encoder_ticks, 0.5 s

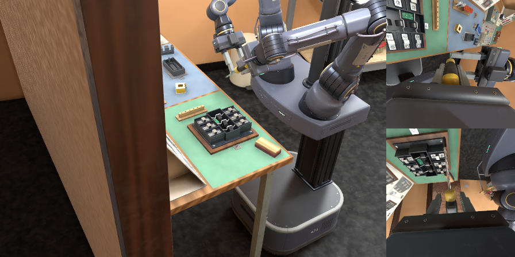R joints -57 11 -44 114 39 58 83, 361 -11 1083, 0 70 -71, -100 0 0, 45. L joints 14 9 34 112 23 54 8, 361 17 1097, 0 -71 -71, 0 -71 71, 29. Torso joints 501. Base. Camera 1146 1092 1915, -36 -67 -64, -88 48 0
1402,2178,1549,3341,2487,2708,2991,45,2204,2145,2440,3324,2309,2664,2133,29,501,0,0,2048

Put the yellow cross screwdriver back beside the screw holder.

1405,2190,1557,3347,2502,2695,2980,5,2204,2144,2440,3325,2311,2664,2132,0,501,0,0,2048
